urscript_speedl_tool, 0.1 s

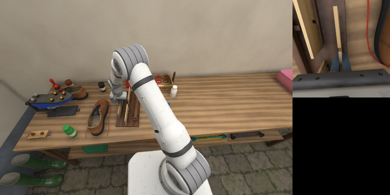R -195 721 537, 0 100 0, -100 0 1, 5. Base. Head -5 50. Camera 761, 0 77 64, 100 0 0

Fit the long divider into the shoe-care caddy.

speedl(in_tool([-0.001, 0.001, -0.123, 0.00, 0.00, 0.00]), a=5)
rq_move(254)
set_base([0.000, 0.000, 0.00])
set_head([0.00, 0.00])
